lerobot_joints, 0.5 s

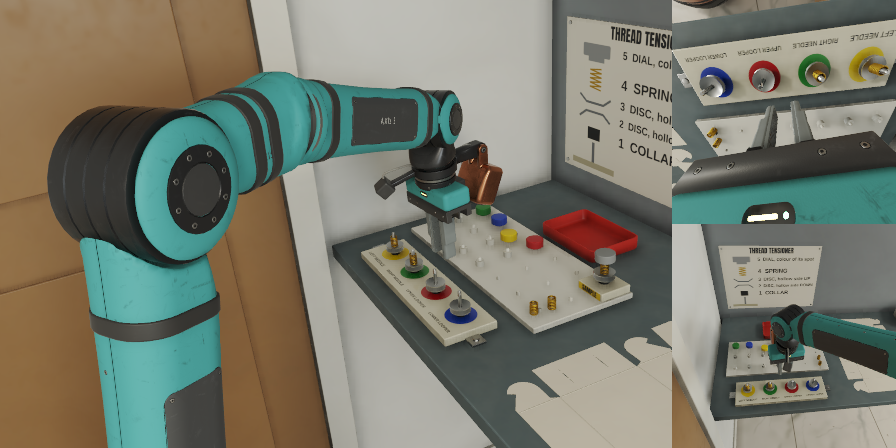R joints -40 7 101 -1 70 32, 576 425 75, 5 1 -100, -14 99 1, 21. Camera 163 -444 600, 24 87 -43, 94 -32 -14
{"j1.pos": -39.9, "j2.pos": 7.1, "j3.pos": 100.5, "j4.pos": -1.1, "j5.pos": 69.7, "j6.pos": 31.9, "grip.pos": 19}

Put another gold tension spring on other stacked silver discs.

{"j1.pos": -27.0, "j2.pos": 4.8, "j3.pos": 104.6, "j4.pos": -0.1, "j5.pos": 61.4, "j6.pos": 1.0, "grip.pos": 19}
